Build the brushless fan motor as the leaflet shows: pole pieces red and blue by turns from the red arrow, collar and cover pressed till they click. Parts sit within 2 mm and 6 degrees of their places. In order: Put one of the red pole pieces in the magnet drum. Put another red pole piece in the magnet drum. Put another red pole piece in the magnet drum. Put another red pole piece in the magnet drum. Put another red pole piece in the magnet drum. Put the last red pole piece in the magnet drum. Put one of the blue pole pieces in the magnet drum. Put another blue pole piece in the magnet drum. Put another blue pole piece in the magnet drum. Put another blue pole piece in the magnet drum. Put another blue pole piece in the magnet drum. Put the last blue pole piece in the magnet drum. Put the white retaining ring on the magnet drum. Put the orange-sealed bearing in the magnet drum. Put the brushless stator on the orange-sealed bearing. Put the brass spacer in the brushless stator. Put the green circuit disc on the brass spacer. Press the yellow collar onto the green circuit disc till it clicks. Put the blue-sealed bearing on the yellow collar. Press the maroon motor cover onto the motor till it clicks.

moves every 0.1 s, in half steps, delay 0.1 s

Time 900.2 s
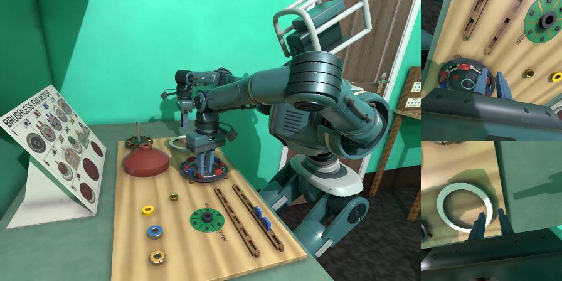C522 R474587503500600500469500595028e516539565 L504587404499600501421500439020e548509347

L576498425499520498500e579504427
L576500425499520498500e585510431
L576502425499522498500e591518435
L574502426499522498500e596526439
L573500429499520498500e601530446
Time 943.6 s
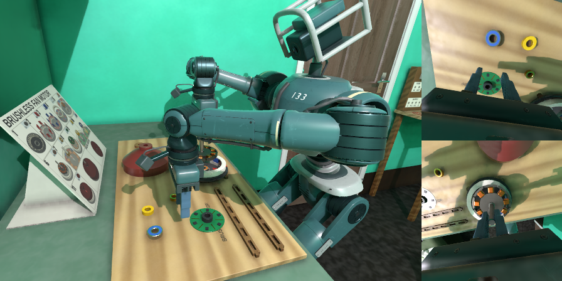C522 R497570432499600500468500595014e488523506 L488587364500600501468500595042e556526333

R504516499e499504498
R500508500
R500502500
hold
hold
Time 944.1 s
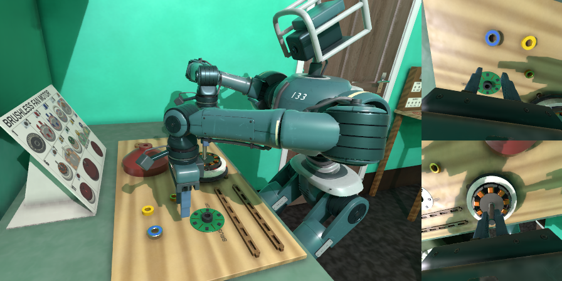C522 R498575430499600500468500595014e487525504 L488587365500600501468500595042e556526333

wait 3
R500498500
R500500500
R500504500
R501508502
R501508502
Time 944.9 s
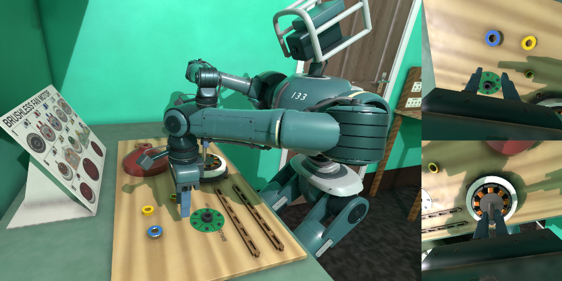C522 R498576430499600500468500595014e487526504 L488587365500600501468500595042e556526333

R500508500
R502506499
R502506499
R500502500
R500500500
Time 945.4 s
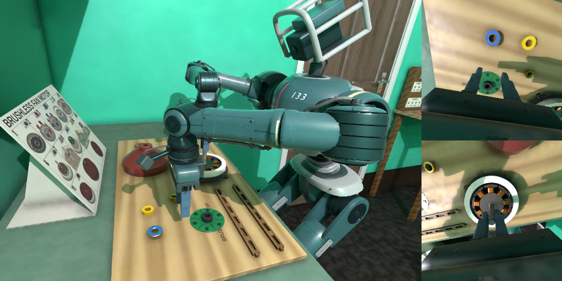C522 R498580430499600500468500595014e487527504 L488587365500600501468500595042e556526333

hold
hold
R500502500500500500515
R500502500500500500510
hold
hold
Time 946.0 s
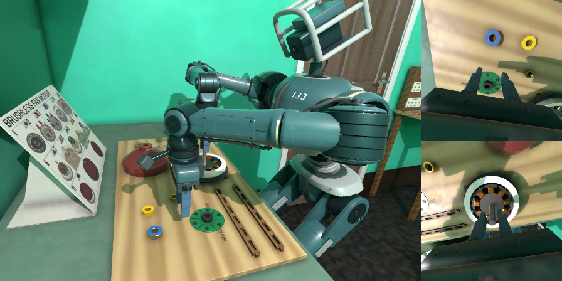C522 R498580430499600500468500595024e487528504 L488587365500600501468500595042e556526333

R500488500
R500464500
R499452503500500500536
R495458504
R478468515 L497502508
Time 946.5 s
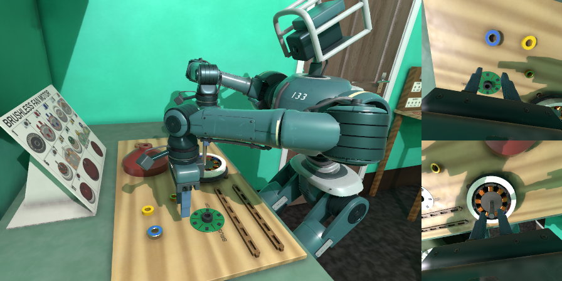C522 R498573431499600500468500595029e487525505 L488587365500600501468500595042e556526333

R454478531 L490504525e485494512
R433486548 L484506547e471492524
R417494558 L479508566
R410500561500502500500 L474510577
R408502561 L474512581
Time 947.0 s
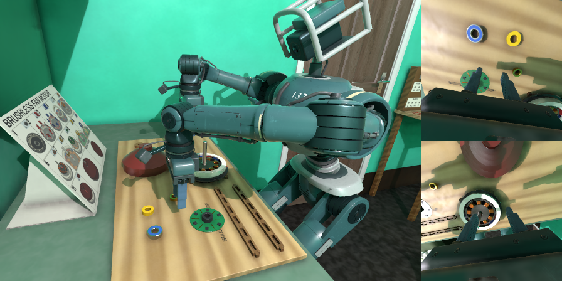C522 R480568443500600500469500595060e488526517 L484589378500600500468500595042e548525340

R409502563 L478512571
R407504564e507506536 L482508554
R410506561e506504528 L489508532
R410506561500502500500e506504521 L497512514
R406508562 L499514503
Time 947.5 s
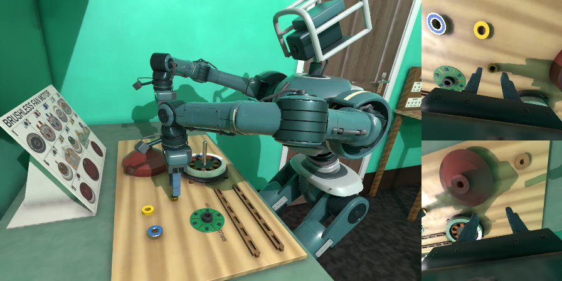C522 R457569459500600500469500595060e490528524 L480592390501600500468500595042e541526347

R407506560499502503500 L500510500
R420506555 L500506500
R439506543
R461504526
R482502509
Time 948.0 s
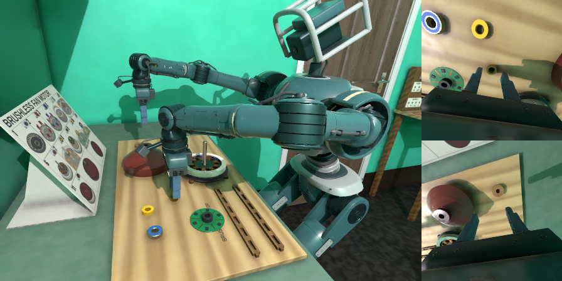C522 R436571474500600500471500596060e490529525 L480594391500600501468500595042e540527347

hold
hold
hold
hold
L499508498
L497514499
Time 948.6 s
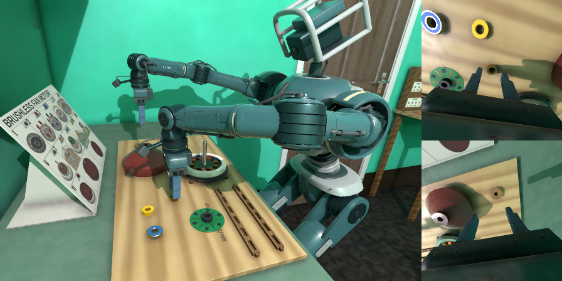C522 R436571474500600500471500596060e490529525 L480594391500600501468500595042e540527347

L497518499
L500516500
L500514500
L500510500
hold
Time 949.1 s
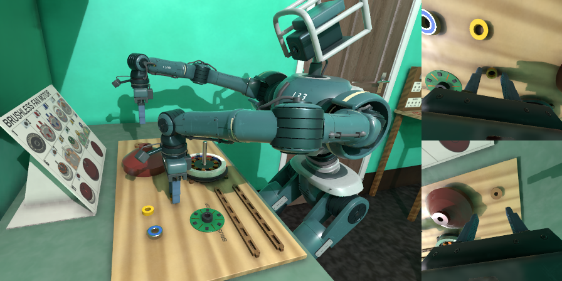C522 R436571474500600500471500596060e490529525 L479598390500600501468500595042e540529347

hold
L500500500500500500460
L500500500500500500460
L500500500500500500460
hold
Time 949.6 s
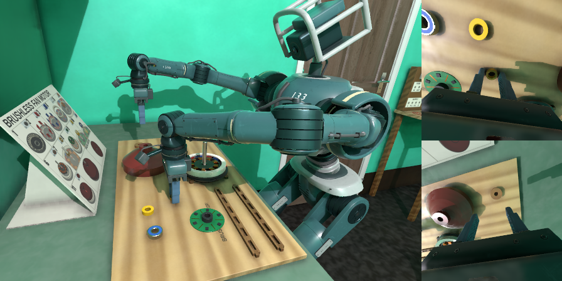C522 R436571474500600500471500596060e490529525 L479598390500600501468500595027e540529347

hold
hold
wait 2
L501480502
L501458504
L506436515e505462507
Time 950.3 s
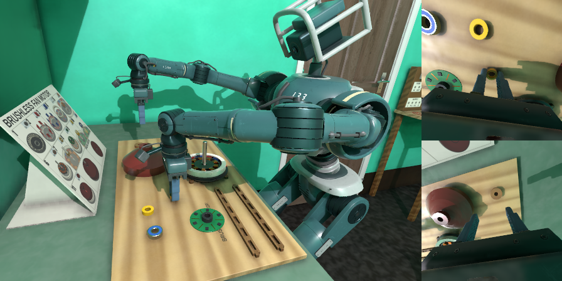C522 R436571474500600500471500596060e490529525 L479595391500600501468500595022e540529347

L513426527
L522422545
L529430557
L533442569
L536452576
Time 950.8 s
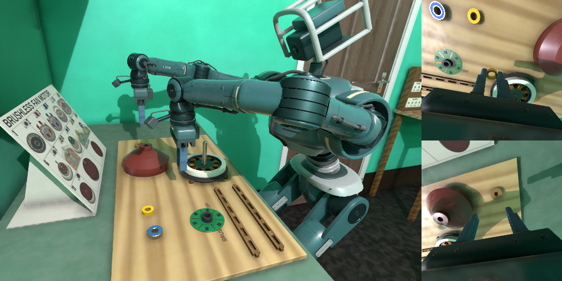C522 R436571474500600500471500596060e490529525 L486576403500600500468500595022e540517351

L538462582
L539468584e491468538
L541476585
L539482579
L530488566
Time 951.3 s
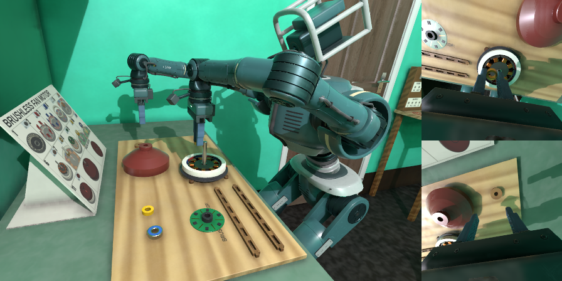C522 R436571474500600500471500596060e490529525 L497568425501600500468500595022e537509362

L523494547503500501500
L512504525
L503510507
L500512500
L499510498
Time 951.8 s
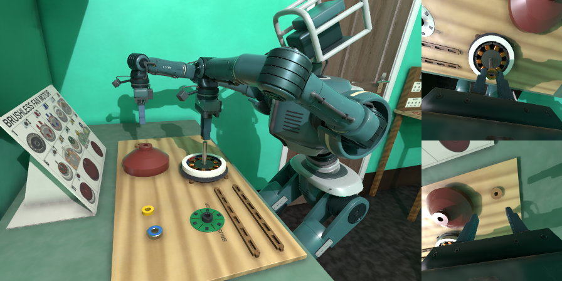C522 R436571474500600500471500596060e490529525 L500569432500600501468499595022e536509365

hold
L500502500
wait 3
L500502500
L502504499
L502506499
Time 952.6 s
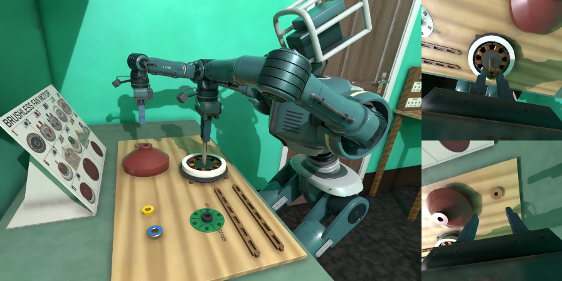C522 R436571474500600500471500596060e490529525 L500570432500600501468499595022e536510365

L500508500
L500512500
L500518500
L500528500
L500538500e494510502
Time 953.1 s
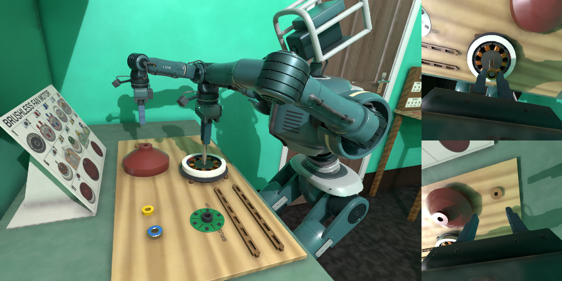C522 R436571474500600500471500596060e490529525 L500573432500600501468499595022e535512365

L500548500
L500554500
L500552500
L500544500
L503532501
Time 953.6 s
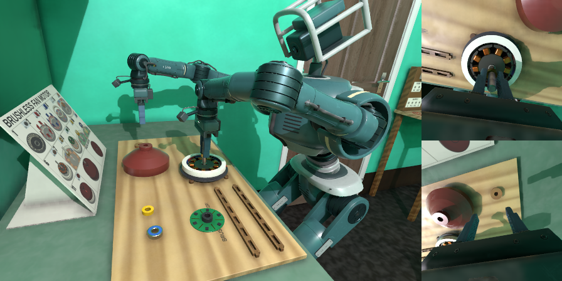C522 R436571474500600500471500596060e490529525 L500586431500600501468499595022e532517365

L503520501
L500512500
L500506500
hold
hold
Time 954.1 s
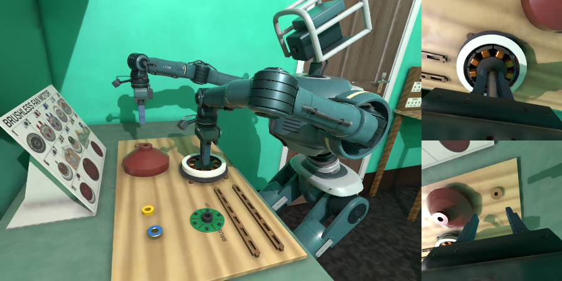C522 R436571474499600500471500596060e490529525 L500590432500600501468499595022e532518365

L500502500499500498515
L500502500500500500511
L500502500500500500500
hold
L500488500
L500466500
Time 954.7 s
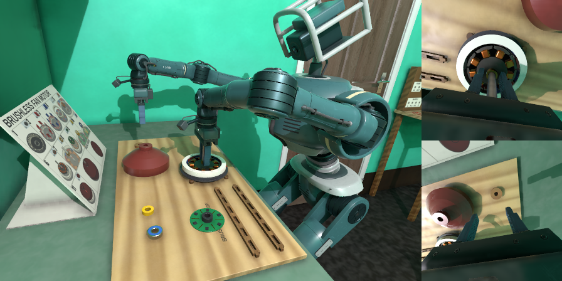C522 R436571474500600500471500596060e490529525 L500590432500600500468500595033e532519365

L499440498
L500418500e517458500
L499414498500500500510
L499426496
L501448485
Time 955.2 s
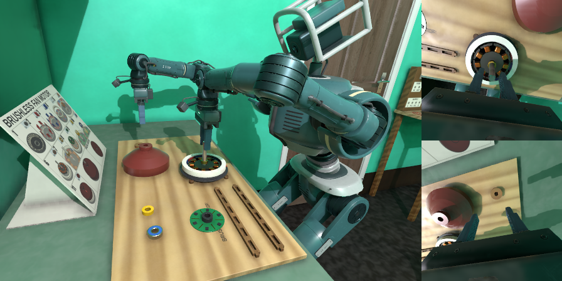C522 R436571474499600500471500596060e490529525 L500572431500600501468500595039e536509365

L500468468
L504488445
L506506421
L506522405e540516431
L505532402e542520432
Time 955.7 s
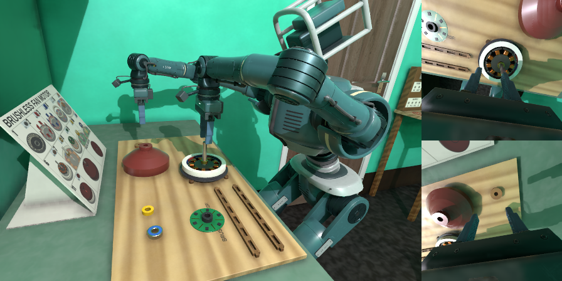C522 R436571474500600500471500596060e490530525 L501567417500600501468499595043e543510352

L505538403e543526434
L508542405e544530438
L508546405e545530444
L506548405
L505548408
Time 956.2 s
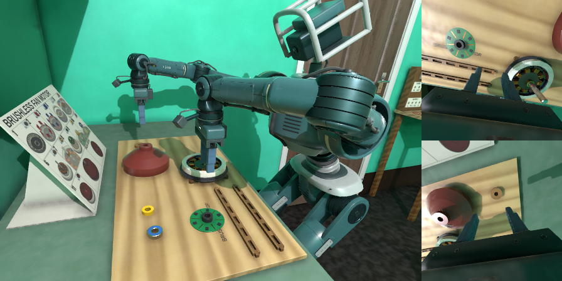C522 R436571474500600500471500596060e490529525 L502577394500600501468499595043e553516338

L506548410
L506542421
L504534438
L503526463
L501518485
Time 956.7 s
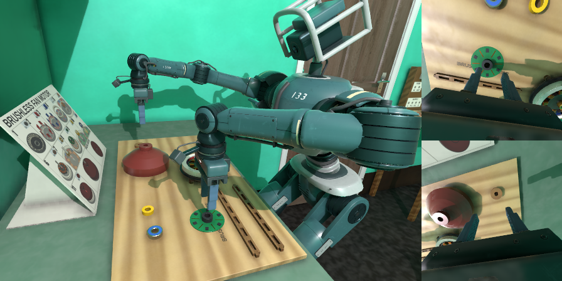C522 R436571474500600500471500596060e490529525 L503589372500600501468499595043e564525328

L501514497
L500510500
L500508500
hold
hold
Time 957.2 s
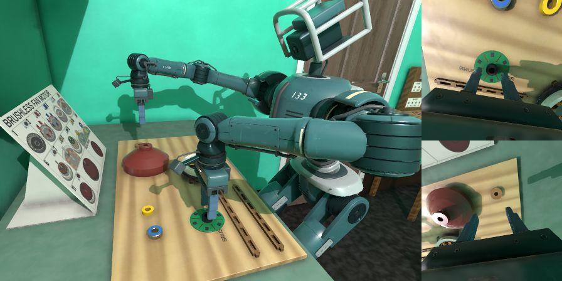C522 R436571474500600500471500596060e490529525 L503593370500600501468499595043e565527327

hold
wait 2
L498508501
L498516501
L498520501
L500518500
